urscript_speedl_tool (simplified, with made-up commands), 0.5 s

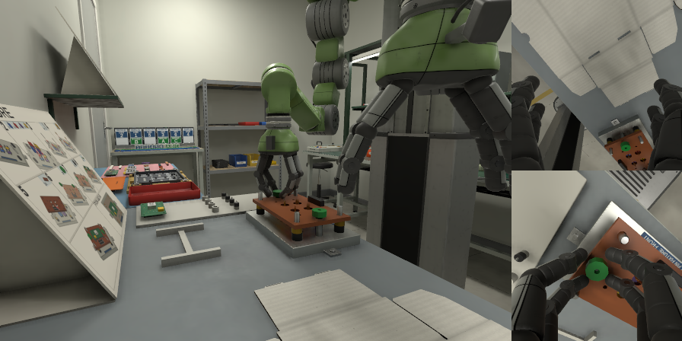R 54 157 666, 1 100 -1, 87 -1 -49, 19, tips 18 -18 147, 18 18 147, -18 18 147, -18 -18 147. L 164 55 272, 0 100 0, -98 0 19, 126, tips 18 74 147, 18 -74 147, -18 -74 147, -18 74 147. Base. Camera 228, 0 16 99, 100 1 0

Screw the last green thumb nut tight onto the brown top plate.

right: speedl(in_tool([0.001, 0.000, 0.000, 0.00, 0.02, -2.23]), a=5)
right: rq_move(216)
right: set_thumb([0.000, 0.000, 0.000])
right: set_index([0.000, 0.000, 0.000])
right: set_middle([0.000, 0.000, 0.000])
right: set_ring([0.000, 0.000, 0.000])
left: speedl(in_tool([0.000, 0.000, 0.000, 0.00, 0.00, 0.00]), a=5)
left: rq_move(0)
left: set_thumb([0.000, 0.000, 0.000])
left: set_index([0.000, 0.000, 0.000])
left: set_middle([0.000, 0.000, 0.000])
left: set_ring([0.000, 0.000, 0.000])
set_base([0.000, 0.000, 0.000])
